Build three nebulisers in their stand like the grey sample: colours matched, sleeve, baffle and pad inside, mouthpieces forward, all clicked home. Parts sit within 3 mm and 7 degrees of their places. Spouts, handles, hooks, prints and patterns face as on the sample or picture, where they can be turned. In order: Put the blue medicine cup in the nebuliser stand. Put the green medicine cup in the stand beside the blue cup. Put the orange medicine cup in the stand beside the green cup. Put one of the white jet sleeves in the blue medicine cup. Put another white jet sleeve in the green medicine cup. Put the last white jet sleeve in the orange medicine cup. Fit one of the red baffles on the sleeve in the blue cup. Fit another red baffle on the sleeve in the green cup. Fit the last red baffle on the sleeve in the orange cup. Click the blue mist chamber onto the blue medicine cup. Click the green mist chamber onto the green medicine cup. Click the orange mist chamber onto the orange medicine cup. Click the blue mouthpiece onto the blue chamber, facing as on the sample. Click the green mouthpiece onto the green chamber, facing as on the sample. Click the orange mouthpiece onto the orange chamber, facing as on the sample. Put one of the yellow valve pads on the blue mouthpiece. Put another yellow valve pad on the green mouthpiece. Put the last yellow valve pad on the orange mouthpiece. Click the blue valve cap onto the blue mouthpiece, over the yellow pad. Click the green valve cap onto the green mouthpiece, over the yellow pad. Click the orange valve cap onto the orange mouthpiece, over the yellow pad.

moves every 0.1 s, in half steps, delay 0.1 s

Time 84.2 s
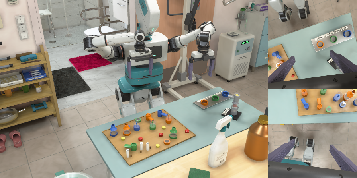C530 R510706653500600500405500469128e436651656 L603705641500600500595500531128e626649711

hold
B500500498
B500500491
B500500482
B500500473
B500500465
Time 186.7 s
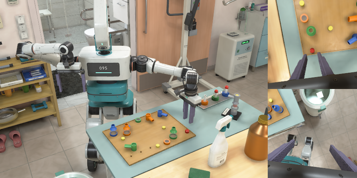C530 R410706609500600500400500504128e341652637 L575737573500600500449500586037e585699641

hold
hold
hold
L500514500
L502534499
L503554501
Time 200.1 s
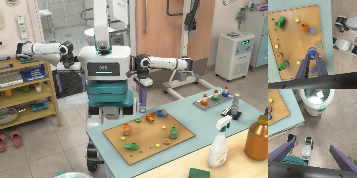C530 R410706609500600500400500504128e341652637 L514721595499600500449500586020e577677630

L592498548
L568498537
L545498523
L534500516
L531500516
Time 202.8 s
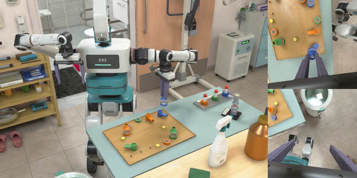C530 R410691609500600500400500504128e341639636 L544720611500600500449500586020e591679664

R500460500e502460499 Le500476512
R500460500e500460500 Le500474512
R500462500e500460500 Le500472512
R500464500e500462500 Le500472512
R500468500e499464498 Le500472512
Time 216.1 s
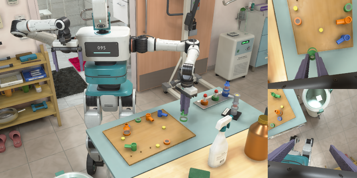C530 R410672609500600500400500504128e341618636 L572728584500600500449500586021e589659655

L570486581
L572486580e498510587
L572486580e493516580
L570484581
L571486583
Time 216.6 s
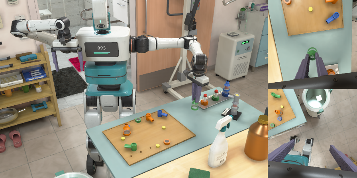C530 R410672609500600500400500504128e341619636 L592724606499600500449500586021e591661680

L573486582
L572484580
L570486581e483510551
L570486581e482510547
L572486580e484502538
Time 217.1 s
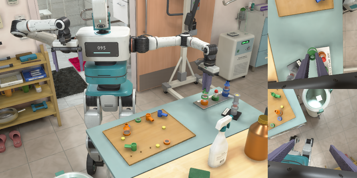C530 R410672609500600500400500504128e341618636 L612720629499600500449500586021e586663698

L573486582e487486532
L571488583e488478529
L569490579
L562504568
L550520556
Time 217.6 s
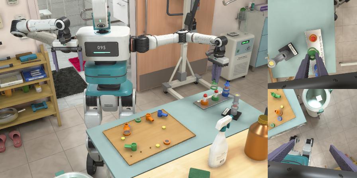C530 R410672609500600500400500504128e341618636 L632717652499600500449500586021e582660707

L530526533
L511524514
L502514503
hold
hold
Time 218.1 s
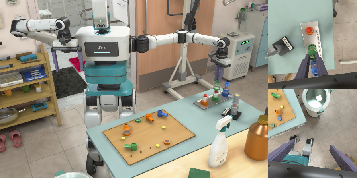C530 R410672609500600500400500504128e341618636 L637722658500600500449500586021e582660708

L499506498
L499514498
L502518499
L500520500
L500520500
L500520500e498514501
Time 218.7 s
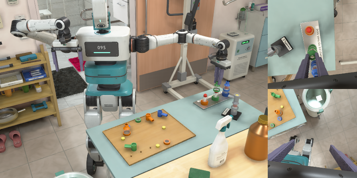C530 R410672609500600500400500504128e341618636 L637726658500600500449500586021e582661708

L500520500
L500522500
L500522500
L500522500
L500520500
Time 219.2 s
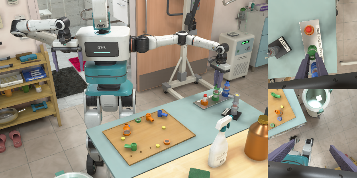C530 R410672609500600500400500504128e341618636 L637732658500600500449500586021e582663708

L500524500
L500530500
L501534502
L501536502
hold
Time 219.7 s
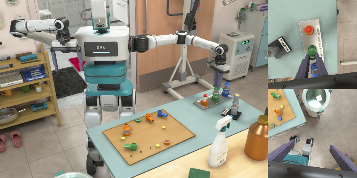C530 R409672609501600500400501504128e341618636 L637733658501600500449500586021e582663708

hold
L503518501
L503504501499500503511
L501500502
hold
hold
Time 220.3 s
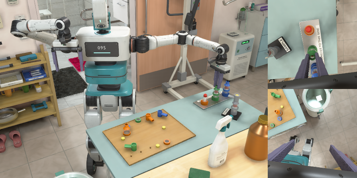C530 R410672609500600500400500504128e341618636 L637733658500600500449500586029e582663708

hold
hold
L499482498
L492464495e498498504
L470452483e497498507
L444450467500500500504
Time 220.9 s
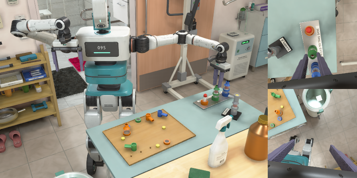C530 R410672609500600500400500504128e341618636 L637729658500600500449500586032e581663709

L425470455
L414492450
L410504448e498504504
L408510447e503510493
L408510447e505510490
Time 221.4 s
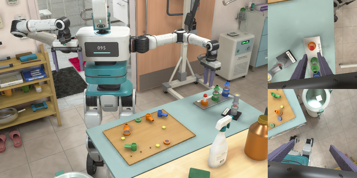C530 R410672609500600500400500504128e341619636 L616722646501600500449500586036e580661712

L409510446e509502485
L409512446e515500472
L408512447e517498468
L408508447e519502459
L410508448
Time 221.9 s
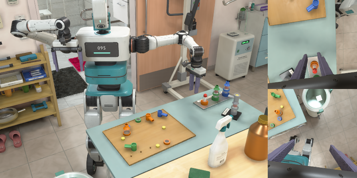C530 R410672609500600500400500504128e341619636 L591725631501600500449500586036e583662706

L410510448
L409510446
L409508446
L409510449
L409510449
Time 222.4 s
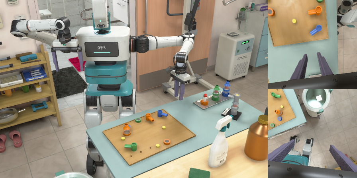C530 R410672609500600500400500504128e341618636 L565727617500600500449500586036e589660687

L410508448
L409508446
L409510446
L410510448
Re500502500 L410508448e470494389
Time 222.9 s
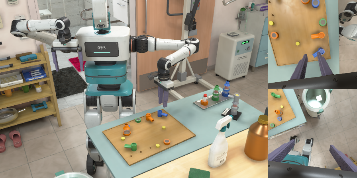C530 R410672609500600500400500504128e341618636 L539730602500600500449500586036e590659657

L410508448
L412508447
L410510448
L408508447
L408508447
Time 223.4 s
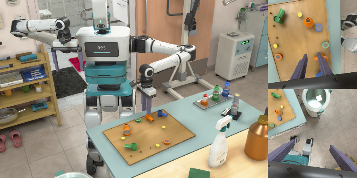C530 R410672609500600500400500504128e341618636 L514733588500600500449500586036e577658627

L411508449e429500424
L422508455e433498438
L436506462
L455504474
L473502484
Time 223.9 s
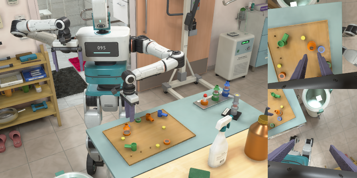C530 R410672609500600500400500504128e341618636 L491735575500600500449500586036e558659608

L489502493
hold
hold
hold
hold
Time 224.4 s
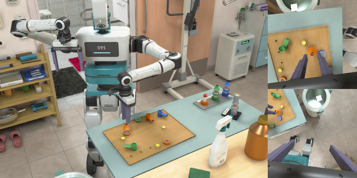C530 R410672609500600500400500504128e341618636 L488735573500600500449500586036e555659606

L500512500
L500526500
L502534499
L502536499
L500530500
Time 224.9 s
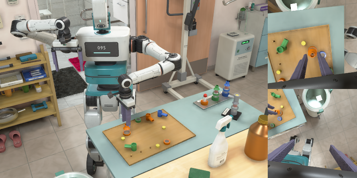C530 R410672609500600500400500504128e341618636 L488740572500600500449500586036e555662606

L500518500
L500508500
hold
hold
L500500500500500500478
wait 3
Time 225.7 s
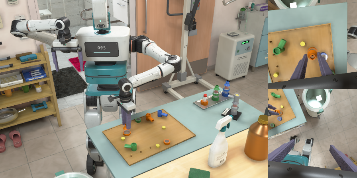C530 R410672609500600500400500504128e341618636 L488745572500600500449500586036e554664605

hold
hold
hold
hold
L500480500500500500490
L501458502
